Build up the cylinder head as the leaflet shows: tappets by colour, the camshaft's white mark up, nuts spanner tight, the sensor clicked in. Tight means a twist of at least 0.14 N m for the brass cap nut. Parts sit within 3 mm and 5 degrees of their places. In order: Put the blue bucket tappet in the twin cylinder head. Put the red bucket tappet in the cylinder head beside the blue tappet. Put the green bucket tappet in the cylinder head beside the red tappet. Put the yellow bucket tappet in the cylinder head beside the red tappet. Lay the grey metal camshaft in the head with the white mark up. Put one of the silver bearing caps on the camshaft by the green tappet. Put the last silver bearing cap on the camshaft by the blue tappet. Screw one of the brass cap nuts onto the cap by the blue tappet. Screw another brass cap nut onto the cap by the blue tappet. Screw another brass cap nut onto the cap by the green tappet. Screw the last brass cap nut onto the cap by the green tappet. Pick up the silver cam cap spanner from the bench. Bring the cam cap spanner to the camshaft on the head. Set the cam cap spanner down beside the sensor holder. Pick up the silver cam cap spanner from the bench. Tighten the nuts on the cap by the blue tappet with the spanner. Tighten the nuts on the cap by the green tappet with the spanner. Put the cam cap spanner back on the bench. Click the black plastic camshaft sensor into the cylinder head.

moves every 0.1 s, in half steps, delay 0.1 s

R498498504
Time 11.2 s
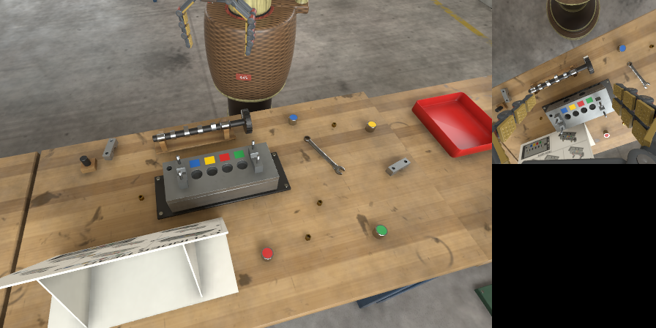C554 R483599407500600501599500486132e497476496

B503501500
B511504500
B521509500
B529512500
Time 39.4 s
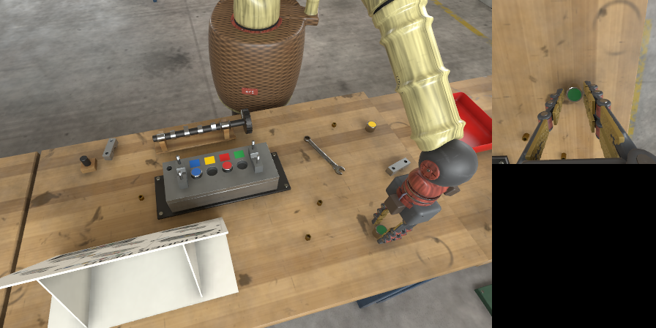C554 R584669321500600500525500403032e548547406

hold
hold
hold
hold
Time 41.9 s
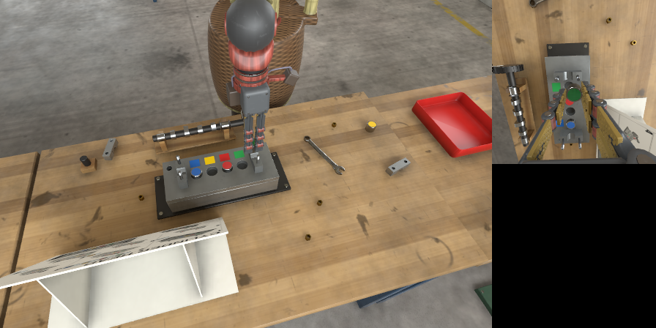C554 R500631363501600499525499403028e504493443

R484576508
R497562503
R498538504
R498520504
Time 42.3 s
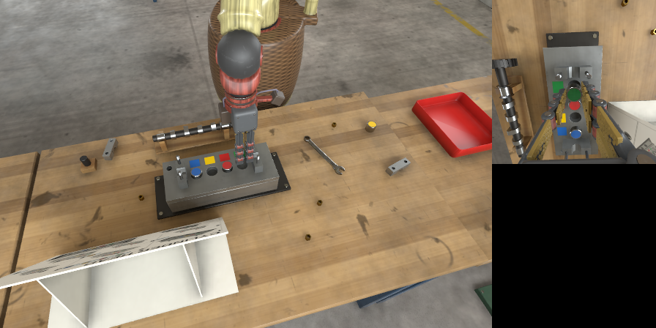C554 R497646364500600500525500403028e502499437

hold
hold
hold
hold
hold
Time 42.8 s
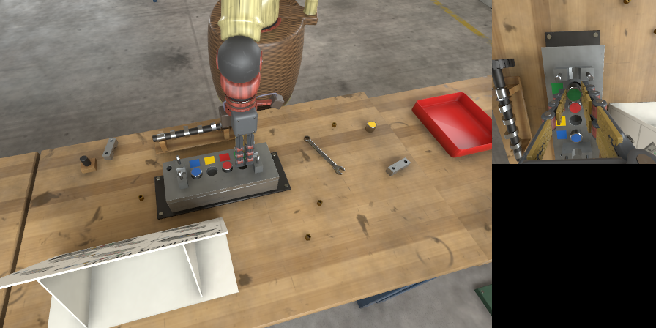C554 R496647364500600500525500403028e502501435

R499500502
R499504502500502500500
R499506502
R497508501500500500500
R498510504
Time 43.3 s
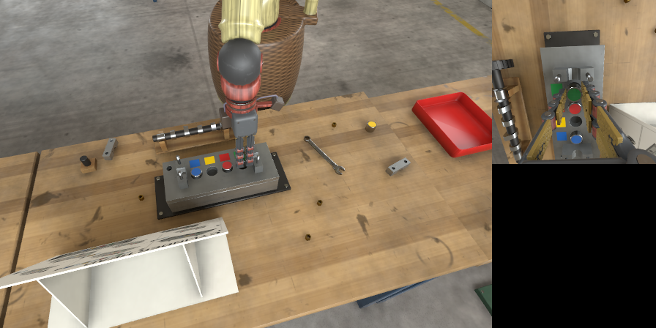C554 R497648364500600500524500403028e502501435

R498512504
R498512504
R499512502
R499510502
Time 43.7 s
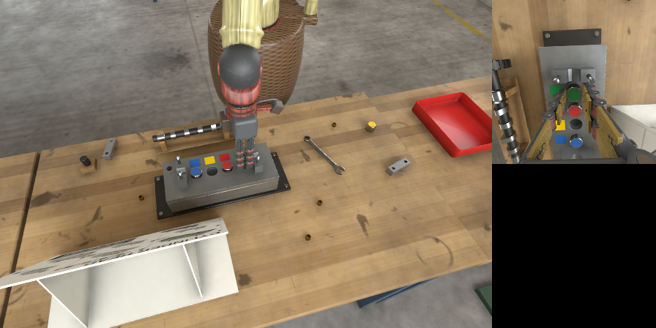C554 R496651364500600500525500403028e502503433

R499504502
hold
R498496504
hold
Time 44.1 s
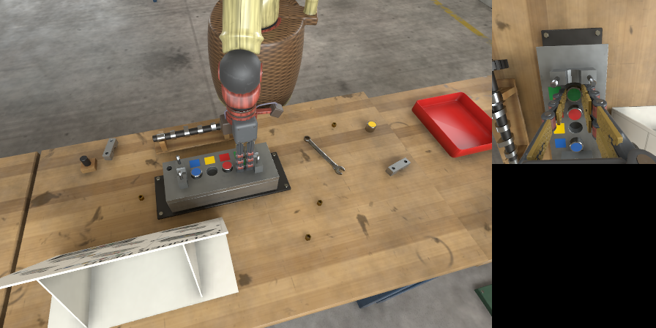C554 R496653364500600500525500403028e501504432

hold
hold
R499498502500500500510
hold
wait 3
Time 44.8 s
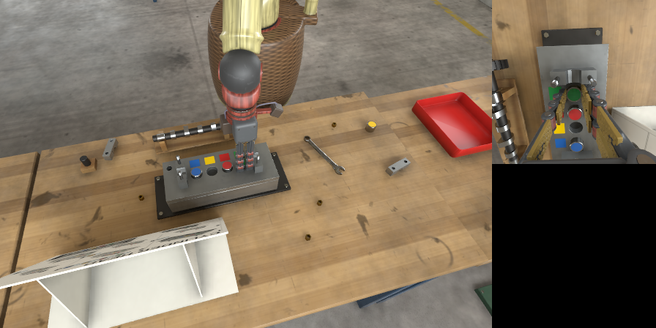C554 R496653364500600500525500403028e501504432

hold
hold
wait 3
R497478503
R497456503500500500506
